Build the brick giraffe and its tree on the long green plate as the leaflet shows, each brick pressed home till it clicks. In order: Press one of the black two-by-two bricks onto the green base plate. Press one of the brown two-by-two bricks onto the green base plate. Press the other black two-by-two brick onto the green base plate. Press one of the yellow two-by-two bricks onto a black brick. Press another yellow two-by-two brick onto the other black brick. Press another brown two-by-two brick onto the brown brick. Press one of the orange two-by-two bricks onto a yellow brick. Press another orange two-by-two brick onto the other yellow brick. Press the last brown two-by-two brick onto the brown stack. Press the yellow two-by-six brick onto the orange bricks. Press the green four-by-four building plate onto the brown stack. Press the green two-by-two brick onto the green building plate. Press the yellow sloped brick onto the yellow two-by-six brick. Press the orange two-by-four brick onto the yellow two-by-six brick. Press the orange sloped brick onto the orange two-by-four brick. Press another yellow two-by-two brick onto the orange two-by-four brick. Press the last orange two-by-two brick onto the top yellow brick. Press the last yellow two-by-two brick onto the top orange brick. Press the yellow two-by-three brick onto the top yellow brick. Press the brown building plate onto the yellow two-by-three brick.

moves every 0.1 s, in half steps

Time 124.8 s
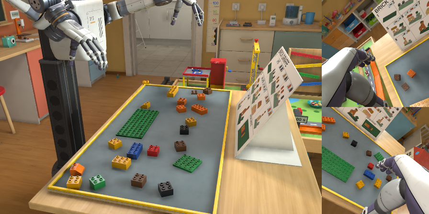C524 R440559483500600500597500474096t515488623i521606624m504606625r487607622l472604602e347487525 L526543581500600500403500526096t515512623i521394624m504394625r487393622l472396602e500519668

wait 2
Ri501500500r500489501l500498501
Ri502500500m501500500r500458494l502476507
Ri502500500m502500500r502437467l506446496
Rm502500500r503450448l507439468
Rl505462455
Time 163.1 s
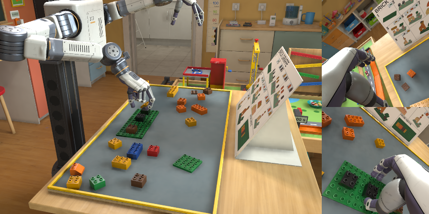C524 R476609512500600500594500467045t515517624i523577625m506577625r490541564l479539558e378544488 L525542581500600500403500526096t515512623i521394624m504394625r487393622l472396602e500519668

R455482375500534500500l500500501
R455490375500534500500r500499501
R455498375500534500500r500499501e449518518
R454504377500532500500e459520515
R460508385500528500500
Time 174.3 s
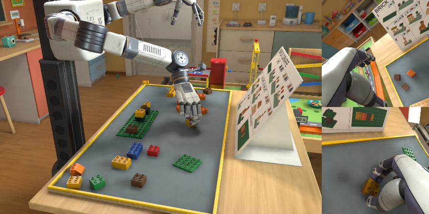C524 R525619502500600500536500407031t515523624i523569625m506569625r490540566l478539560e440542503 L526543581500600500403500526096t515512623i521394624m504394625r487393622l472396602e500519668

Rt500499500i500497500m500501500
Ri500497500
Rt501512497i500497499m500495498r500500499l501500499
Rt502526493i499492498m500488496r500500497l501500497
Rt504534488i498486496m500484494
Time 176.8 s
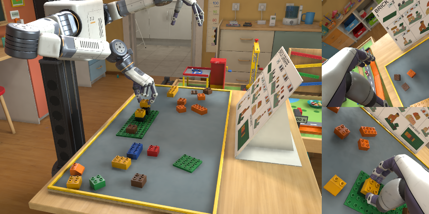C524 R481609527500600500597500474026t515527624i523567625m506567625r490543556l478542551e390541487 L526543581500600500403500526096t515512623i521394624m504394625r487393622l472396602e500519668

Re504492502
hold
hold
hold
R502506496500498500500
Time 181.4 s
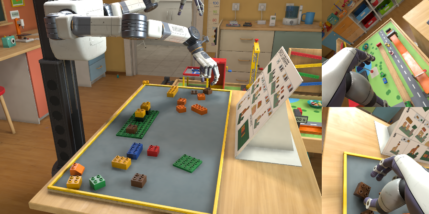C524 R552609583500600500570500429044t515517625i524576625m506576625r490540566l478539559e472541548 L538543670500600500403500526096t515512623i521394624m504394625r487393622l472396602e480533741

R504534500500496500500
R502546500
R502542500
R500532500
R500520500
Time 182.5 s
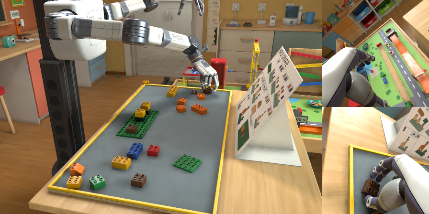C524 R553619583500600500572500430037t515521625i524573626m506573626r490540566l478539559e473547549 L538543670500600500403500526096t515512623i521394624m504394625r487393622l472396602e480533741

R500500498t500505500i500493500m500494500
Rt500505500i500494500m500495500
Rt500505500i500494500m500494500
Rt501507498i499496499m500497499
Rt502520494i498491497m499491496r500500498l500500498
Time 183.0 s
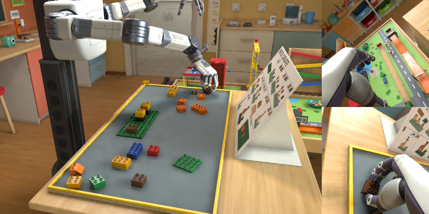C524 R553619583500600500572500430028t515524625i524567626m507568626r490540566l478539559e473547549 L538543670500600500403500526096t515512623i521394624m504394625r487393622l472396602e480533741

Rt504532488i498485495m499486494r500500497l501500497
Rt504534486i498483494m499484493r500500497
Rt504534486i498482494r500500497l501501497
R500500502t503533487m499483493r500500497
Rr500500497l500500498
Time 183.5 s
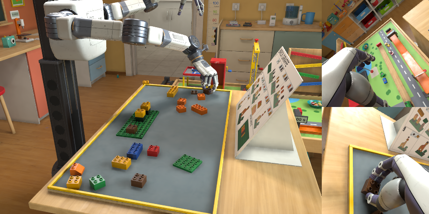C524 R553619583500600500572500430026t515527624i524567625m506567625r490540561l479540555e473547549 L538543670500600500403500526096t515512623i521394624m504394625r487393622l472396602e480533741

Rr500500497l500500498
R500498500
R498482498r500501497l500501498
R493464491
R468448464500496500500
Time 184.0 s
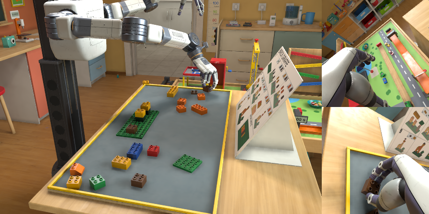C524 R552614582500600500572500430026t515527624i524567625m506567625r490541557l479541552e473545548 L538543670500600500403500526096t515512623i521394624m504394625r487393622l472396602e480533741

R440444434500492500500r499501499l500501499
R418452406500490500500
R407466397500486500500
R401476393500484502500r500502499
R401480395500484502500
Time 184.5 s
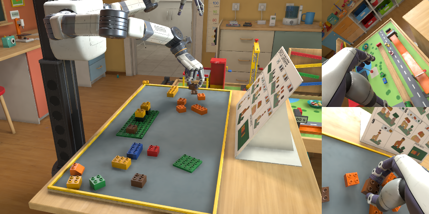C524 R531605559500600500579499438026t514527624i524567625m506567625r490542556l478542551e457534519 L538543669500600500403500526096t515512623i521394624m504394625r487393622l472396602e480533741

R403480395502482502500
R403480393502482502500
R403484393500480502500
R403488395500480500500
R405494395500480500500
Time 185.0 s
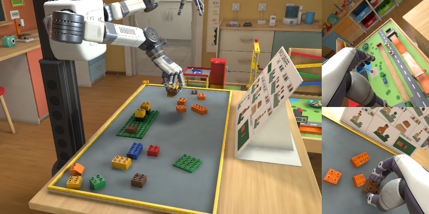C524 R507601533500600500588500452026t514527624i524567625m506567625r490543556l478542551e425533495 L538543670500600500403500526096t515512623i521394624m504394625r487393622l472396602e480533741

R405498395500482500500
R405500395500482502500
R401502393500482502500
R401502393500482502500
R405504395500484500500
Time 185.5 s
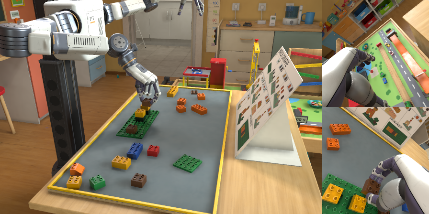C524 R485601509500600500594500465026t514527624i524567625m506567625r490543556l478542551e385541488 L538543670500600500403500526096t515512623i521394624m504394625r487393622l472396602e480533741

R413510400500486500500
R424520407500490500500e400534525
R457534433500492502500e447522516
R487544461
R503536482
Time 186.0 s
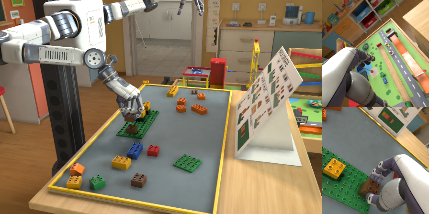C524 R471608489500600501596500473026t514527624i524567625m506567625r490543556l478542551e365547492 L538542669500600500403500526096t515512623i521394624m504394625r487393622l472396602e480533741

R505522492
R502506496 L500500502
hold
hold
hold
R502506498500498498500
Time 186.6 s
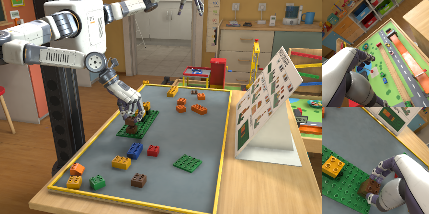C524 R471609489499600500596501473026t514527624i524567625m506567625r490543556l478542551e366547491 L538542670500600500403500526096t515512623i521394624m504394625r487393622l472396602e480533741

R502512496
R502516494
R504514494
R502514496
R500518500
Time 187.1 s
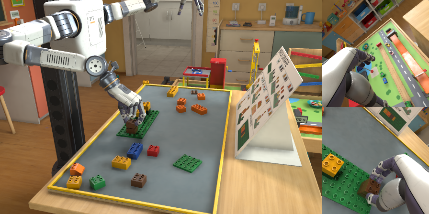C524 R472612488500600500597500474026t514527624i524567625m506567625r490543556l478542551e367547491 L538542670500600500403500526096t515512623i521394624m504394625r487393622l472396602e480533741

R496528502
R494532502500500502500
R494530502
hold
hold
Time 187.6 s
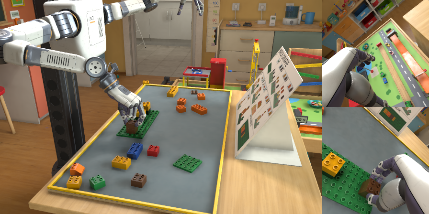C524 R472613488502600499597498474025t514526624i524566625m505567625r490543556l478542551e367546491 L537542670500600500403500526096t515512623i521394624m504394625r487393622l472396602e480533741

R496518500t504526491i498487496m500488495
R498508500t501509498i499496499m500496499
R500504500t500499500i500501500m500501500
R500500500t500497500i500503500m500503500
R500500500t500496500i500505500m500505500
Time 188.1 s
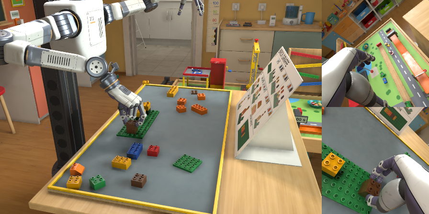C524 R472613488500600500597500474030t514524624i523569625m505569625r490543556l478542551e367546491 L538543670500600500403500526096t515512623i521394624m504394625r487393622l472396602e480533741

R500496500t501491500i500510500m500510500r500498504l500499501
R502482500t501493500i500507500m501507500r500499503l501498505
R505464508t501496500i500503500m501503500r500498507l500499504
R527450538500502500500r500500504l500499503
R553446572500504500500t500501500r500500504l500500502
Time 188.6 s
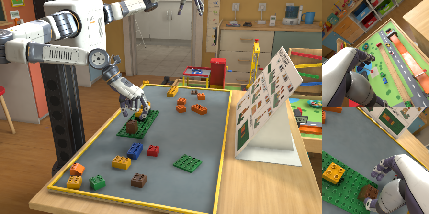C524 R473607490500600500596500474045t515516624i523576625m506576625r490541562l478540556e368546490 L538542670500600500403500526096t515512623i521394624m504394625r487393622l472396602e480533741

R575460597500504500500r500500502
R583478608500506500500r500500502l501500502
R584492612500508500500r500500502e631460493
R584498614500508500500l500500502e638458502
R584504614500508500500r500499501e645464514
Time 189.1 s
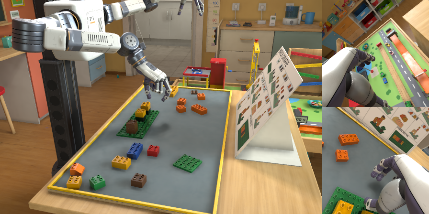C524 R493601516500600500595500469044t515517624i523576625m506576625r490541565l479540558e396537488 L538542670500600500403500526096t515512623i521394624m504394625r487393622l472396602e480533741

R582510614500508500500e645474526
R582516612500508500500l501499501e646484540
R582522612500506498500e641492552
R577526604500506498500e624500557
R566524591e604504557
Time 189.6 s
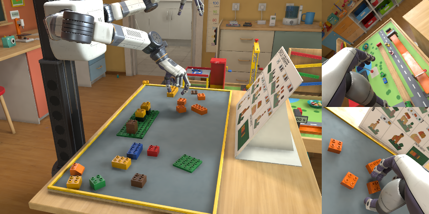C524 R515606546500600500593500463044t515517624i523576625m506576625r490540566l479539560e431534498 L538543670500600500403500526096t515512623i521394624m504394625r487393622l472396602e480533741

R546520561
R524516532
R507508511
hold
hold
hold
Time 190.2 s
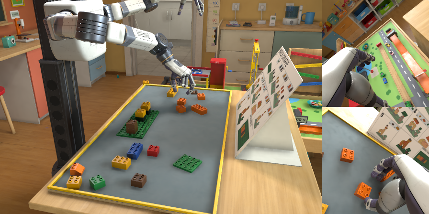C524 R520609552500600500593500462044t515517624i523576625m506576625r490540566l479539560e441535504 L538542670500600500403500526096t515512623i521394624m504394625r487393622l472396602e480533741

R502518498
R502536498
R500546498
R500542498
R500532500
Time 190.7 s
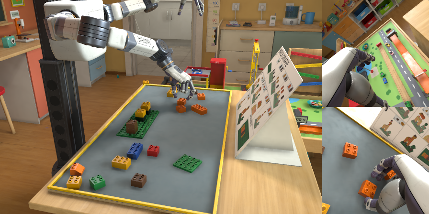C524 R520616552500600500593500462044t515517624i523576625m506576625r490540566l479539560e442539505 L538543670500600500403500526096t515512623i521394624m504394625r487393622l472396602e480533741

R500520500
hold
hold
hold
Rt500505500i500496500m500496500
hold
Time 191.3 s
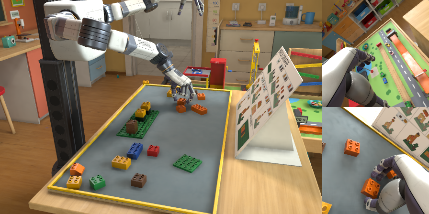C524 R520619552500600500593500462042t515518624i523575625m506575625r490540566l479539560e443540505 L538542670500600500403500526096t515512623i521394624m504394625r487393622l472396602e480533741

R502500500i500496500m500496500
Rt500504500i500496500m500496500
Rt500504500i500496500m500496500
Rt500504500i500496500m500496500
Rt500504500i500496500m500496500
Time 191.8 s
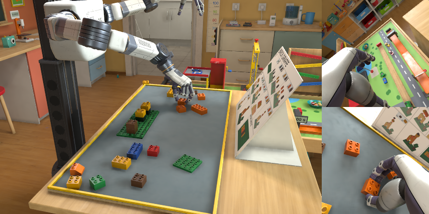C524 R520619552500600500593500462030t515524624i523569625m506569625r490540566l479539560e443540505 L538542670500600500403500526096t515512623i521394624m504394625r487393622l472396602e480533741

Rt500501500i501500500m500501500
Rt501513497i499495499m500495499r500500499l500500499
Rt503526492i499489497m499490496r500500497l500500497
Rt504533487i498484495m499485494l501500497
Rt503531488i498483495m499485494r500500497
